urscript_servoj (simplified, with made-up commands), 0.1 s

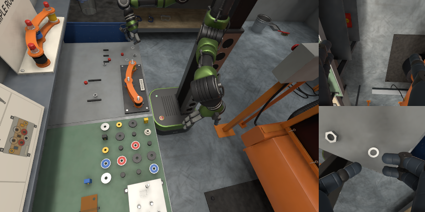R joints -3 -5 91 36 -106 64, 386 -144 45, -1 1 -100, 53 -85 -1, 30, tips 0 -24 129, 12 23 130, -12 23 131. L joints 64 -8 109 -40 -108 -77, 161 540 131, 3 8 -100, -100 7 -2, 126, tips 0 75 145, 12 -74 147, -12 -74 147. Torso joints 825. Base. Camera 465 762 702, -21 -50 -84, -97 20 12
right: servoj([-0.0436, -0.0855, 1.5947, 0.6268, -1.8499, 1.1242])
right: rq_move(193)
right: set_thumb([0.000, -0.024, 0.129])
right: set_index([0.012, 0.023, 0.130])
right: set_middle([-0.012, 0.023, 0.131])
left: servoj([1.1154, -0.1401, 1.9019, -0.6918, -1.8925, -1.3399])
left: rq_move(0)
left: set_thumb([0.000, 0.075, 0.145])
left: set_index([0.012, -0.074, 0.147])
left: set_middle([-0.012, -0.074, 0.147])
set_torso([0.825])
set_base([0.000, 0.000, 0.0000])

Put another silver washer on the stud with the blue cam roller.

right: servoj([-0.0388, -0.0866, 1.5928, 0.6202, -1.8448, 1.1251])
right: set_middle([-0.012, 0.024, 0.131])
set_base([0.000, 0.000, -0.0003])
